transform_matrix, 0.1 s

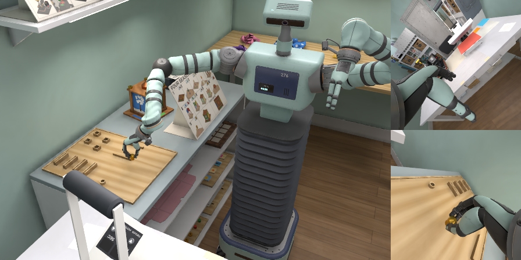R 522 -475 83, 1 -1 -100, 29 -96 1, 14, tips 13 25 104, 20 52 105, 5 52 105. L 470 260 512, 0 0 -100, -100 0 0, 81, tips 13 10 103, 18 -89 104, 3 -90 105. Base. Camera 1517 312 1036, -75 -37 -55, -44 90 0
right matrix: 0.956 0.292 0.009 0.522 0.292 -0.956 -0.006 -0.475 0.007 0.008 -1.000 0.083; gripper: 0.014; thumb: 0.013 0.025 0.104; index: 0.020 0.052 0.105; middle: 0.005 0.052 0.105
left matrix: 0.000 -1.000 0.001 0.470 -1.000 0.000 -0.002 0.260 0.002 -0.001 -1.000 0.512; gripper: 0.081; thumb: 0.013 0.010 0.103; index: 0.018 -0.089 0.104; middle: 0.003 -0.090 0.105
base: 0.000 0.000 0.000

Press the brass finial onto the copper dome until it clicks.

right matrix: 0.999 0.046 -0.002 0.471 0.046 -0.999 0.001 -0.498 -0.002 -0.002 -1.000 0.100; gripper: 0.000; thumb: 0.015 0.045 0.097; index: 0.019 0.043 0.102; middle: 0.004 0.044 0.101
left matrix: 0.000 -1.000 0.002 0.470 -1.000 0.000 -0.001 0.260 0.001 -0.002 -1.000 0.512
